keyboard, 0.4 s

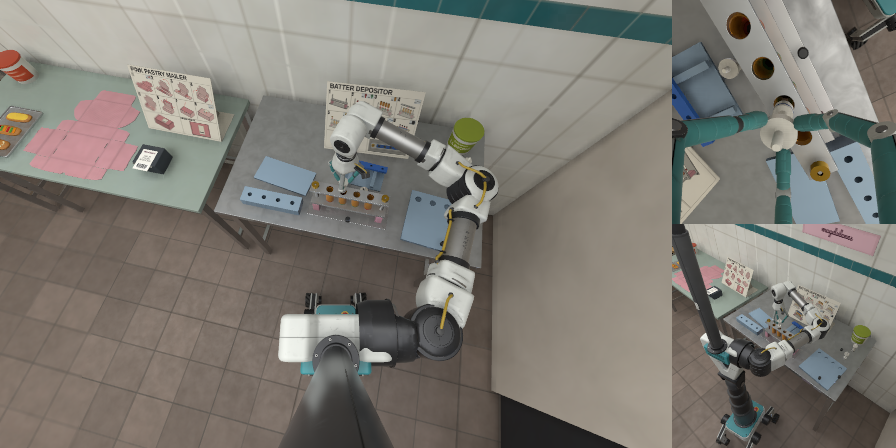R 24 851 493, -2 100 10, -95 1 -32, 30, tips 0 -24 199, 14 8 197, -21 11 199. Base. Head 0 69. Camera 1095, 0 93 36, 100 0 0

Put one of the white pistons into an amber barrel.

> d1 f22 s1 l1 x15 index 1 -1 0
